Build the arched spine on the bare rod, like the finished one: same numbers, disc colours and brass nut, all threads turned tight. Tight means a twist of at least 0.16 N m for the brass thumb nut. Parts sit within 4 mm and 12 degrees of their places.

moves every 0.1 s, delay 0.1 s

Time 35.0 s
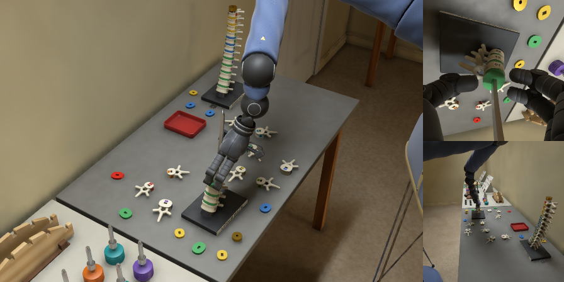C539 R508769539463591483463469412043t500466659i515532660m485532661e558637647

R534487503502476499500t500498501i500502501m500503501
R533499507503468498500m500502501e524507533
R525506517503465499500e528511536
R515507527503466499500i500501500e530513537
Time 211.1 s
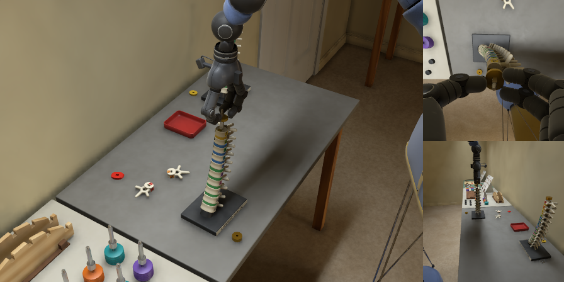C539 R510718545497600494562506579019t500479658i515521660m485520660e576588630

R501515498498500501500e495511507
R501511498498500501500
R501506498t500504498i500495498m500497499
R501502499t500501499i500498499m500499499
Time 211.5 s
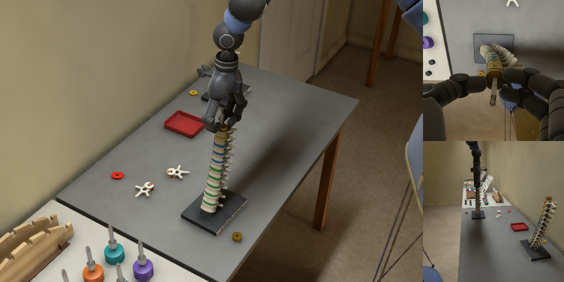C539 R510725544496600491561509578019t500479658i515521660m485520660e574592632

Rt500499500i500501500m500501500
Rt500498500i500502500m500502500
Rt500496500i500504500m500504500
Rt500495500m500505500
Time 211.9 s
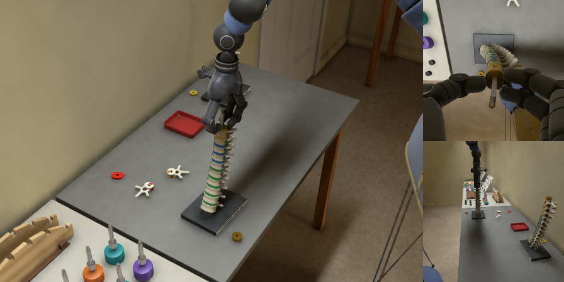C539 R510725544495600491561510578021t500478658i515522660m485521660e574593633

hold
hold
hold
Rt500499501
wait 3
